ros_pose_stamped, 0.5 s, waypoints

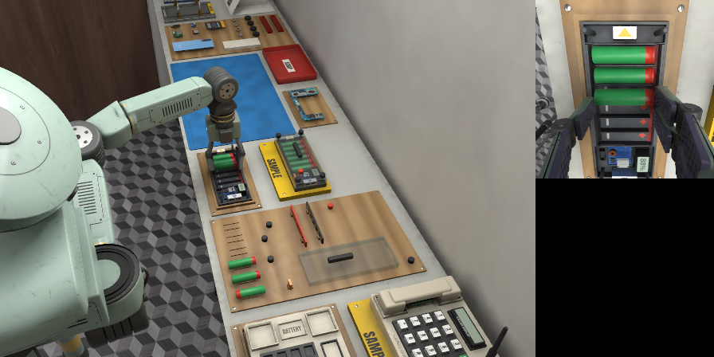R 583 444 865, 0 0 -100, 99 -13 0, 63. Base. Camera 286 -618 1783, 28 69 -67, 93 -37 0
pose: {position: {x: 0.5833, y: 0.4438, z: 0.8645}, orientation: {x: -0.751, y: -0.660, z: 0.000, w: 0.001}}
gripper: {position: 0.0635}
base: {forward: 0.0000, left: 0.0000, turn_left: 0.000}

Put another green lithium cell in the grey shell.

pose: {position: {x: 0.5835, y: 0.4439, z: 0.8528}, orientation: {x: -0.749, y: -0.663, z: 0.001, w: -0.001}}
gripper: {position: 0.0527}
base: {forward: -0.0001, left: 0.0002, turn_left: 0.000}
